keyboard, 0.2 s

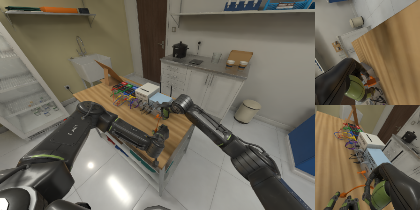R 31 449 439, -20 98 3, -17 -7 98, 0, tips 18 38 105, 20 48 108, 7 46 63, -10 44 55, -22 42 51. L -4 542 408, -44 45 77, -90 -26 -36, 16, tips 15 -25 125, 15 -69 126, 6 -43 74, -10 -40 66, -22 -39 60. Base. Head 16 39. Camera 628, 0 63 77, 100 0 0

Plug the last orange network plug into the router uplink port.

L> w1
